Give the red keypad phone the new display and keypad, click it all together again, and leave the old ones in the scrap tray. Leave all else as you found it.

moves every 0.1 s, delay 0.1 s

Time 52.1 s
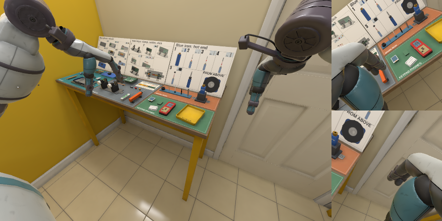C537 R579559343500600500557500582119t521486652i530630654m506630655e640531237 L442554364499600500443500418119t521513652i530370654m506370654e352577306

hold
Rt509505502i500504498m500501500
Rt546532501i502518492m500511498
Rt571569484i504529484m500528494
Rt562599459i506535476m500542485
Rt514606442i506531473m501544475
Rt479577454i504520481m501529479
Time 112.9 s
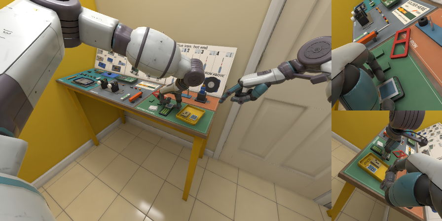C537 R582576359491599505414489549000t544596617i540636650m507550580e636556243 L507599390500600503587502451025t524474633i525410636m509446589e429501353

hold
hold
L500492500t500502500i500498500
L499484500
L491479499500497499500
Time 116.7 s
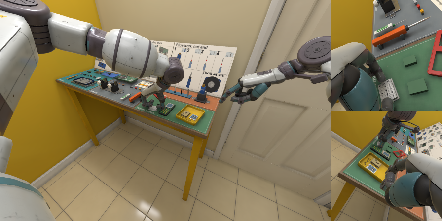C537 R582576359491599505414489549000t544596617i540636650m507550580e636555243 L485599388503600500596497473020t524471633i525414636m509447589e409504349

L500485499500504499500m500500496
L501486499499509500500m500500496
L503488499499516500500m500500496e489498495
L505490498500521500500e488500495
L507493497501526500500m500500496
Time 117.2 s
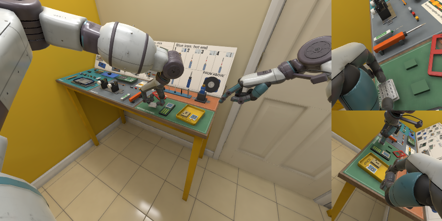C537 R582575359491599505414489549000t544596617i540636650m507550580e636555243 L486593387503600498590497457020t524471634i526415636m509446583e405502346

L509494496501529500500
L509496496500530500500
L509497496500530500500m500498498
L509499496500530499500
L509499496500530499500e473511491
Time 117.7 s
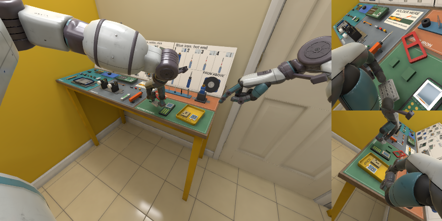C537 R582576359491599505414489549000t544596617i540636650m507550580e636555243 L491590385501600497553497416020t524471634i526415636m509445579e396502343

L509500496500530499500e474513491
L509500496500530499500e473513490
L509500496500530499500e474515490
L509501496500530499500
L509502496500530498500
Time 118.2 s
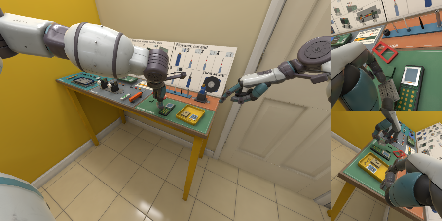C537 R582575359491599505414489549000t544596617i540636650m507550580e636555243 L495590383499600497508497400021t524471634i526415636m509444579e385508338

L510502496500530498500
L510503495500529499500
L509504496500526499500
L507507497500521498500
L505508498500515498500
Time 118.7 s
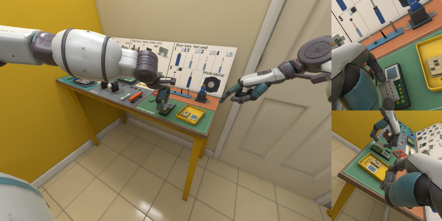C537 R582575359491599505414489549000t544596617i540636650m507550580e636555243 L500592381498600498457498410021t524471634i526415636m509444579e377514335

L503510499499509499500
L501510499
L500507500
L500503500
hold
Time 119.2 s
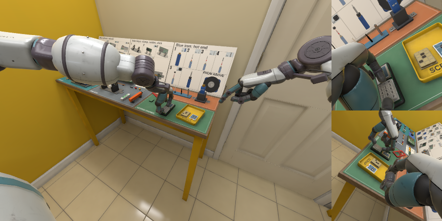C537 R582576359491599505414489549000t544596617i540636650m507550580e636555243 L501596381499600497450497414021t524471634i526415636m509444579e377515335

hold
L499501501499499496500
L498502501498498494500
L498503501498499495500
L499503500
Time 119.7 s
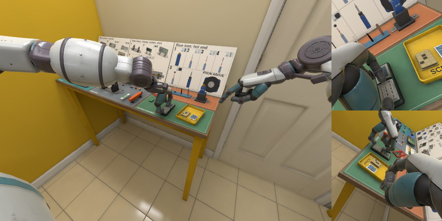C537 R582575359491599505414489549000t544596617i540636650m507550580e636555243 L501596381505600495451498413021t524471634i526415636m509444579e374518333

L501502500
L501502500
L500501501
hold
L499501500
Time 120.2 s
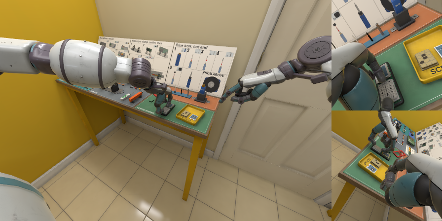C537 R582575359491599505414489549000t544596617i540636650m507550580e636555243 L500597381505600495451498413021t524471634i526415636m509444579e374518334

L499501499
L500500499
hold
hold
L500501501
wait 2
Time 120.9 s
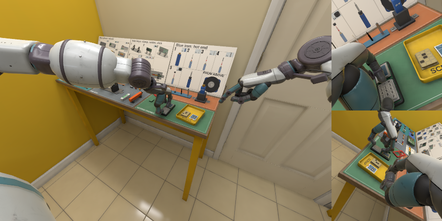C537 R582575359491599505414489549000t544596617i540636650m507550580e636555243 L500597381505600495451498413021t524471634i526415636m509444579e374519334

Lt500498499i500504498
Lt500499500i500501500
Lt500501500i500499500
hold
Lt500502500i500498500
hold
Lt500503500i500496500
Lt500505501i499493500m500501504
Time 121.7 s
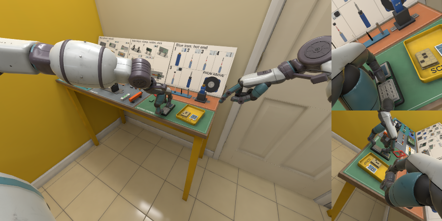C537 R582575359491599505414489549000t544596617i540636650m507550580e636555243 L500597381505600495451498413024t524473634i525412636m509444579e374519333

Lt500503500i499495500m500500507
Li499497499m500500507
L500499500t500500499i499498499m500500508
L500492501m500500507
L500485503i499500500m500501505
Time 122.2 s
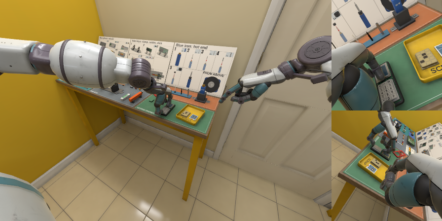C537 R582576359491599505414489549000t544596617i540636650m507550580e636555243 L500596381505600495451498413030t524476633i524407635m509445590e374518333

L498482513500503500500i500501500m500500503
L495485525500507500500
L492492536500512500500e496506499
L490497543501515499500e499507501
L489500545501517499500
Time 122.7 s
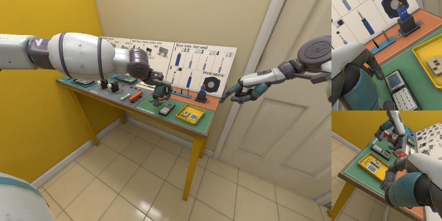C537 R582576359491599505414489549000t544596617i540636650m507550580e636555243 L498590392504600495440498420029t524476633i524408635m509445593e373519333

L490499544501517498500
L491500543501517498500
L491500543501516499500
L491503540501514499500
L492506535501511499500
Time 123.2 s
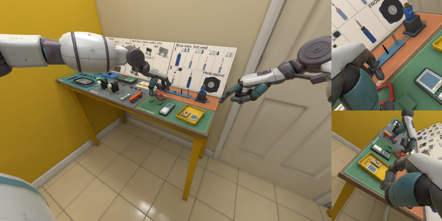C537 R582576359491599505414490549000t544596617i540636650m507550580e636555243 L493591416505600494418501443029t524476633i524408635m509445593e379519338

L493511526501508500500
L495514517501505500500
L498516508
L499514503500501500500
L500508500
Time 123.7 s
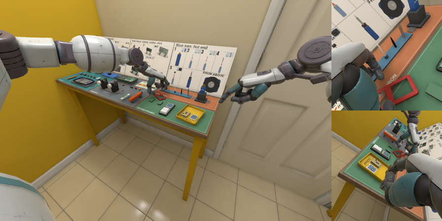C537 R582576359491599505414490549000t544596617i540636650m507550580e636555243 L491597424505600494413501450029t524476633i524408635m509445593e384521341

hold
hold
L500501500
L500503500
L500505500
